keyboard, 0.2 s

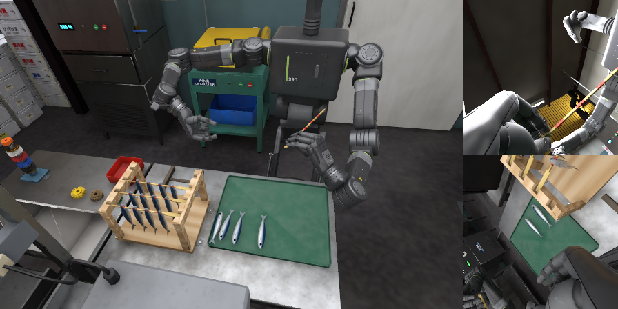R -103 566 739, 96 -5 -29, -7 92 -38, 16, tips 15 25 124, 15 69 126, 6 43 74, -10 40 66, -21 39 59. L 158 544 636, -72 18 67, 0 97 -25, 0, tips 15 -39 124, 22 -53 125, 4 -51 125, -13 -48 121, -27 -49 109. Base. Camera 876, -4 68 73, 100 7 0

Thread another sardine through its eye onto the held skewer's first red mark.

R> d1 L> d1 B -5 55 1.9
